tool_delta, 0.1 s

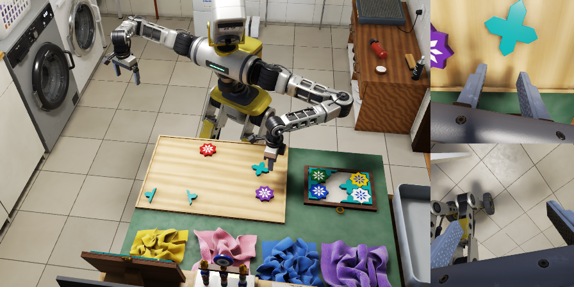R -436 1219 1594, 0 100 0, -81 0 58, 110. L 185 1342 1166, 1 100 0, 35 0 94, 40. Base. Camera 1413, -2 72 69, 100 3 0

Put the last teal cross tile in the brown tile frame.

R500500500 L522503506500501503500 B500500500
